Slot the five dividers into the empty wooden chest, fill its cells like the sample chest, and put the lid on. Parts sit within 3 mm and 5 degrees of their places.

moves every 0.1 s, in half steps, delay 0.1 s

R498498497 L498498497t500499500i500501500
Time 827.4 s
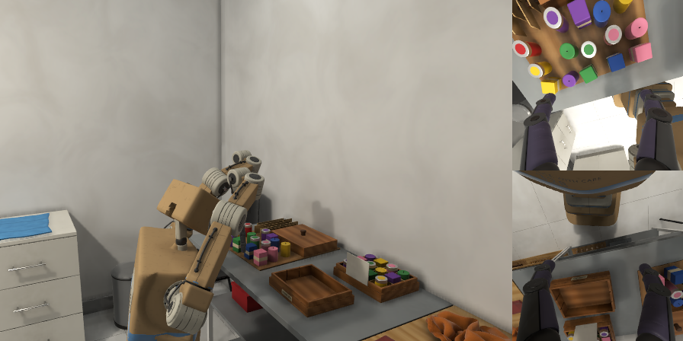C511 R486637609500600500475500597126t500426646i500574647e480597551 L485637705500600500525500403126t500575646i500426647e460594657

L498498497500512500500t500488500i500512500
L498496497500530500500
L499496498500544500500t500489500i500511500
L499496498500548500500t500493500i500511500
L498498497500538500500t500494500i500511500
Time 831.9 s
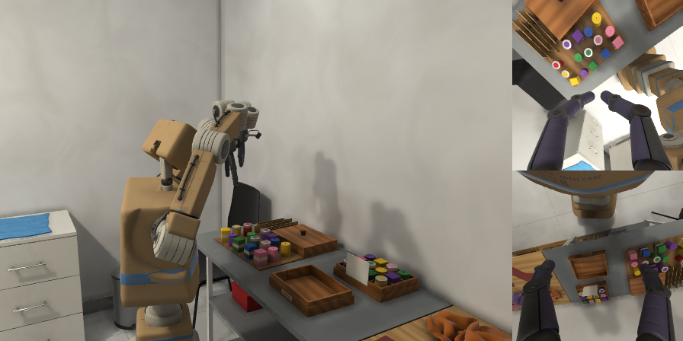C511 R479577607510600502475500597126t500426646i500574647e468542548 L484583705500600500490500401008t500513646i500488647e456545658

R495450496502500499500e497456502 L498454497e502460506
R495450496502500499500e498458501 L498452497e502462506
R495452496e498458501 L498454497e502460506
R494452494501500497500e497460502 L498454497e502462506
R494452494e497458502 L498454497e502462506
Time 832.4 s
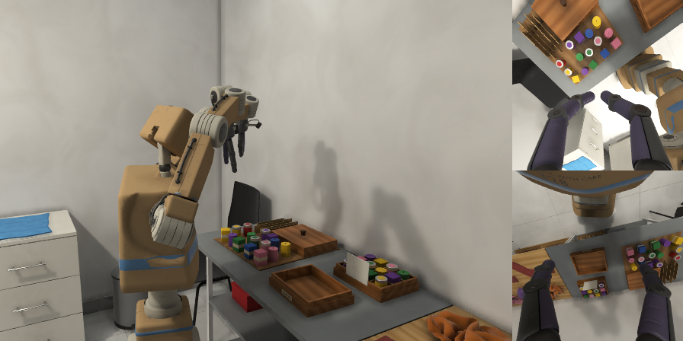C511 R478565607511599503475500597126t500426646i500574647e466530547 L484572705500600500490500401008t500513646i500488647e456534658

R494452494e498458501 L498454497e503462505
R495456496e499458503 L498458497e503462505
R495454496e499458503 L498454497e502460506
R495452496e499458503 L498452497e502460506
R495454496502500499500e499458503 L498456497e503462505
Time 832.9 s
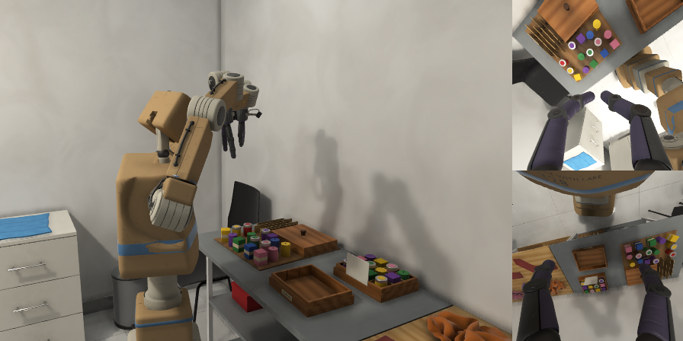C511 R477553607512599503475500597126t500426646i500574647e465518547 L484560705500600500490500401008t500513646i500488647e455523658

R497452495e499458503 L498456497e503460505
R497452495e499458503 L498454497e503460505
R497454495e499460503 L498454497e503462505
R495454496501500497500e501462504 L499454496e502462503
R497454495e501460504 L498454497e502460503
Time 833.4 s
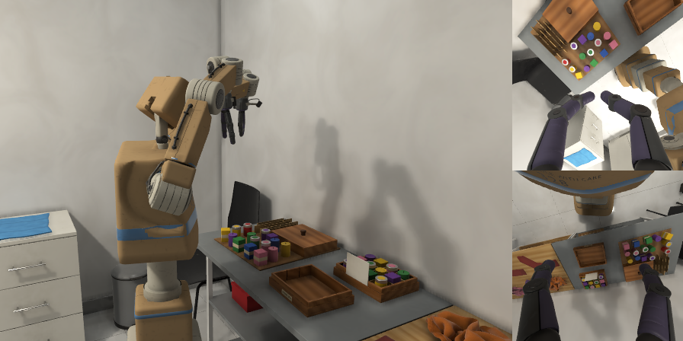C511 R477542607512599503475500597126t500426646i500574647e464507547 L484549705500600500490500401008t500513646i500488647e455512658

R497456495e499458503 L498456497e503460505
R497458495e501458502 L498458497e503460505
R498462497e499458503 L498462497e503460505
R498470497e499464503 L497470495e503468505
R498476497e501474502 L497476495e503478505
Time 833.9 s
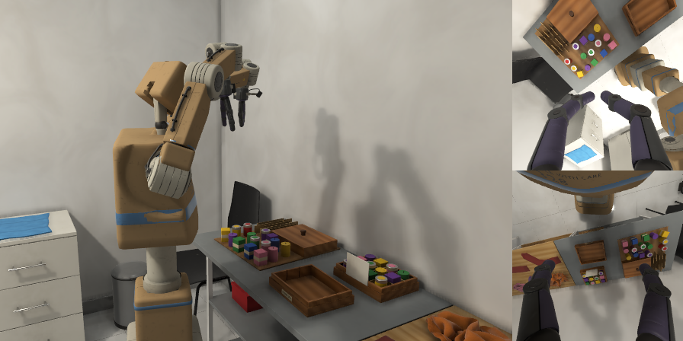C511 R477531607513599504475500597126t500426646i500574647e463495547 L484539705500600500490500401008t500513646i500488647e455500658

R497484495e502488503 L498484497e503490505
Re504496502 L498490497e503496505
hold
hold
hold
B499501497
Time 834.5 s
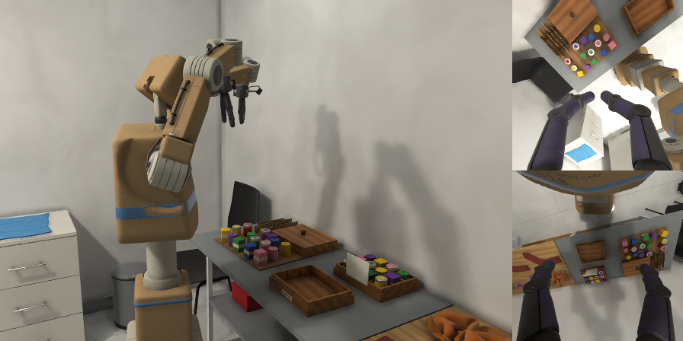C511 R476529606513599503475500597126t500426646i500574647e463491546 L484537705500600500490500401008t500513646i500488647e455497659

B498503491
B496505482
B493508472
B491511464
B489513456
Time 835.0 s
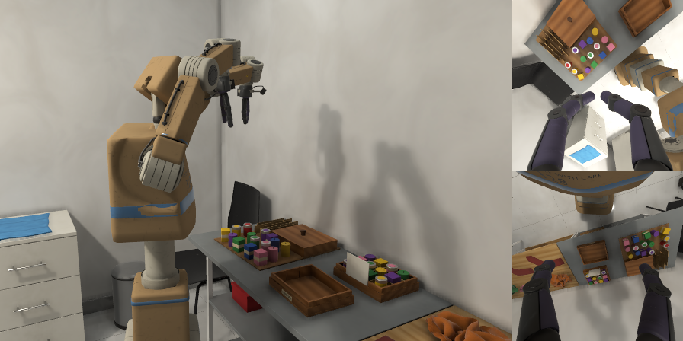C511 R476529605513599503481500598126t500426646i500574647e459491546 L490537703500600500484500401008t500513646i500488647e457496658

L498496497 B488516448
B486518441
B485520434
B484521430
B482523423
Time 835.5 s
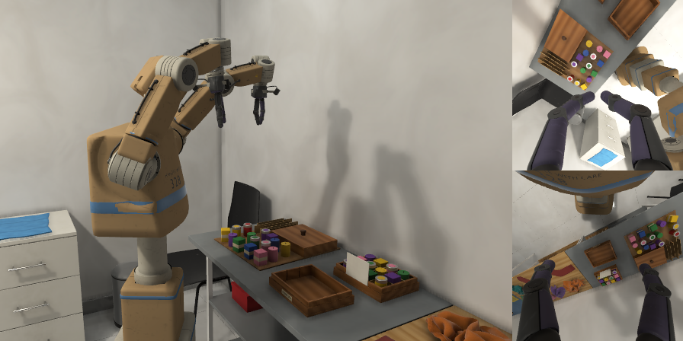C511 R471529601514599500501500600126t500426646i500574647e444491546 L505537694500600500464500407008t500513646i500488647e464497657

B481525419
B481525418
B481526416
B481526415
B480526415
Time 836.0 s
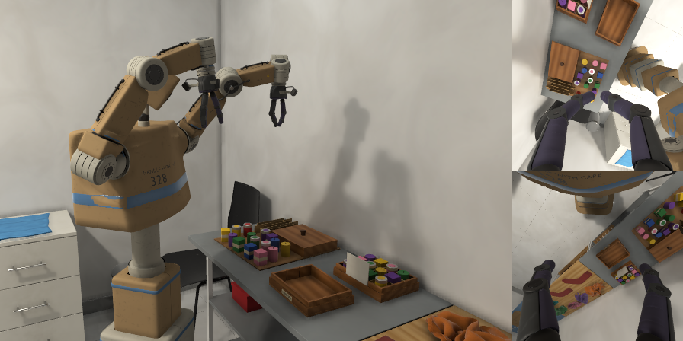C511 R464529597513599496530500595126t500426646i500574647e423491552 L523537676500600500438500421008t500513646i500488647e473497653

B480526414
B481526417
B482525419
R497498499 B482524423
B484521430
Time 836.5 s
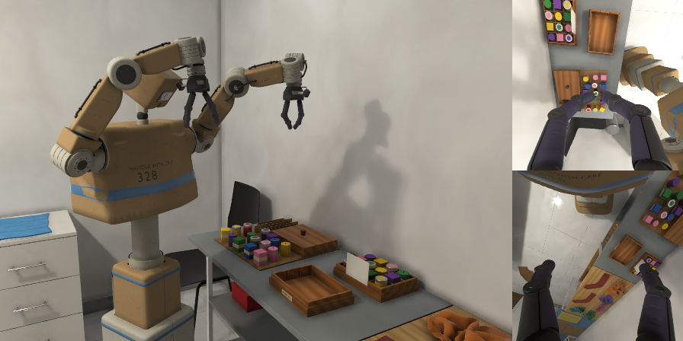C511 R456529595511599492558500582126t500426646i500574647e403491565 L536537652500600500418500443008t500513646i500488647e481497645

R496498498 B484520433
B486518439
B487516447
B489514455
B491511463
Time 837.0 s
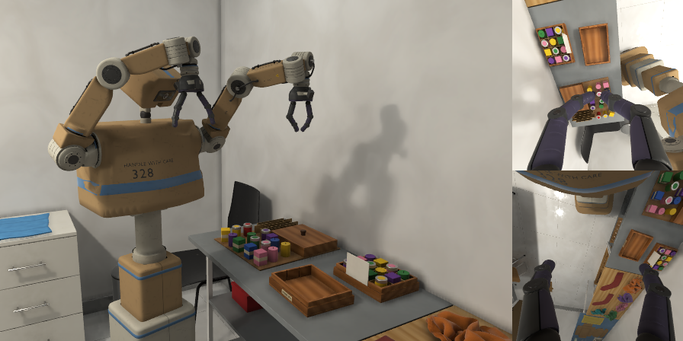C511 R449529595509599490574500567126t500426646i500574647e391491578 L540537633500600500407500463008t500513646i500488647e485497638

B494509472
B496506481
B497503489
hold
hold
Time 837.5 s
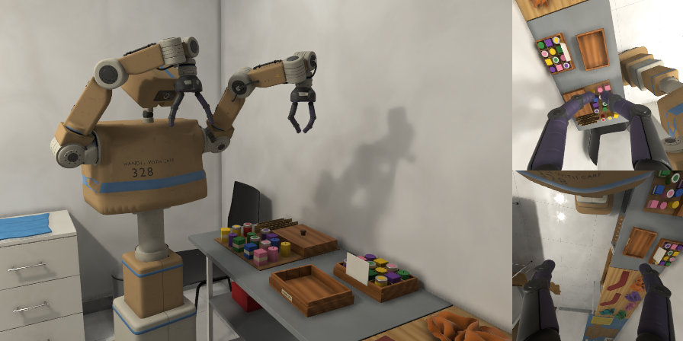C511 R447529595508599489579500561126t500426646i500574647e387491584 L541537626500600500404500470008t500513646i500488647e487497635

hold
hold
L497498502
hold
hold
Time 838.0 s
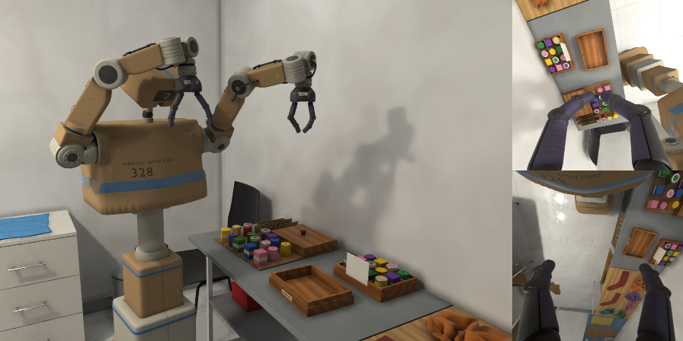C511 R447529595508599489579500561126t500426646i500574647e387491584 L541537626500600500405500470008t500513646i500488647e487497635

hold
L497498502
L500506507506502501500
L507520517514504503500
L512536528524506503500
L518550541532510505500
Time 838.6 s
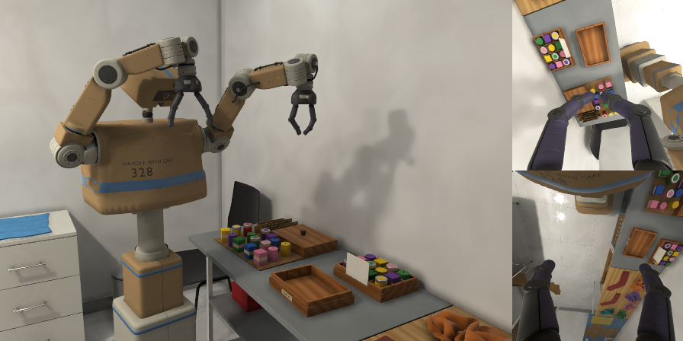C511 R447529595509599489579500561126t500426646i500574647e387491584 L542540629499600507404501472008t500513646i500488647e488498634

L524560554542516509500e527536475
L530568567549520513500e530544473
L536574579559526516500e534556468
L541578591565532519500
L545580597569540524500
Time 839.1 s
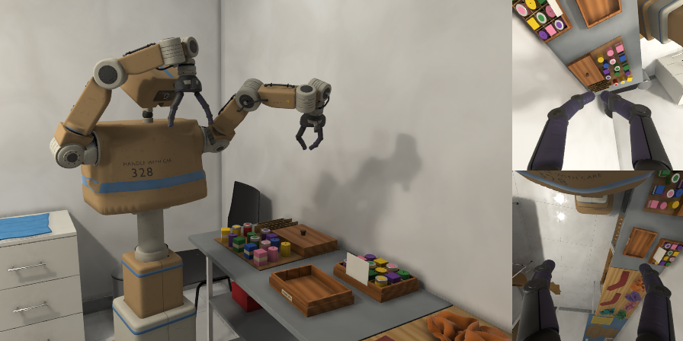C511 R447529595509599489579500561126t500426646i500574647e387491584 L551557646493587548401498489008t500513646i500488647e494507628

L551582603573546531500
L558582606576554539500
L562586605575558544500
L566594603573564552500e525620476
L563604595566566560500e514626481
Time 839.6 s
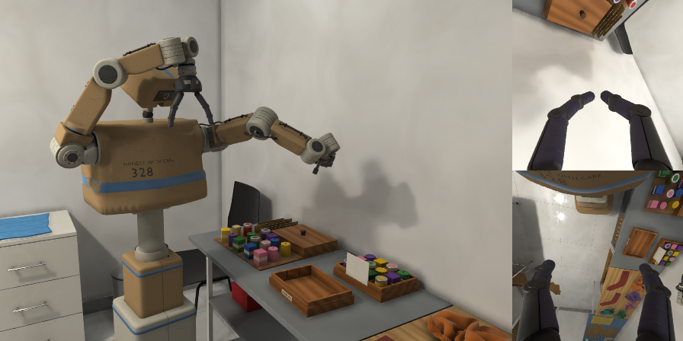C511 R447529595509599489579500561126t500426646i500574647e386491584 L566579674504539592410461521008t500513646i500488647e504532620

L556622595562568569500e510638493
L542636592556566573500
L525652599551564581500
L501664610543562587500
L477666621537558593500e482640545
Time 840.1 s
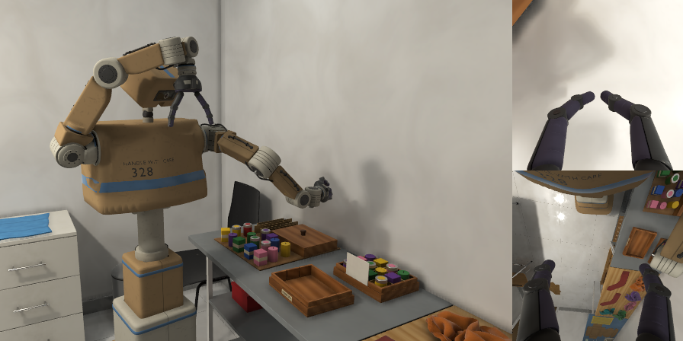C511 R447529595509599489579500561126t500426646i500574647e386491584 L580613699546507589472407521008t500512646i500488647e507566620

L456658625533556593500e475634557
L441642628530554596500e473626571
L433618623525550592500e473606583
L426596621522550588500e471594591
L425570607520550581500e474576594
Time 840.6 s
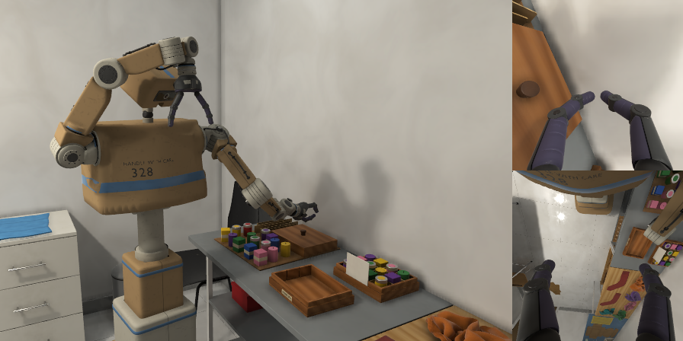C511 R447529595509599489579500561126t500426646i500574647e386491584 L568651730568534566553416488008t500512646i500488647e501599636

L421550595516550576500e473564597
L420530586513550571500e473552597
L420514575511548564500e473542597
L424500562507546558500e472532593
L428490550505542552500e472524588
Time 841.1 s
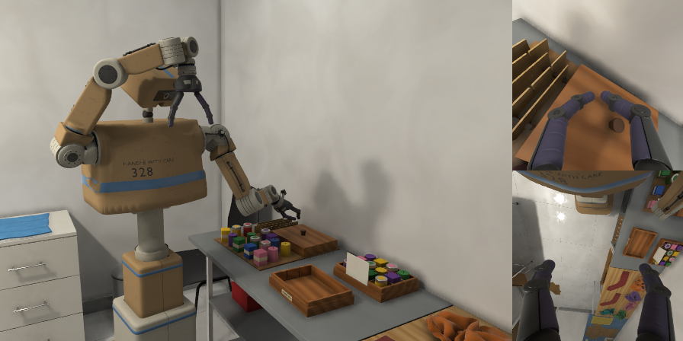C511 R447529595508599489579500561126t500426646i500574647e387491584 L548662753559567544578465448008t500513646i500488647e493615660

L433480540503538544500e472518581
L437474532500536540500e473512575
L444472525499532534500
L454470518497528528500
L458472513497524524500
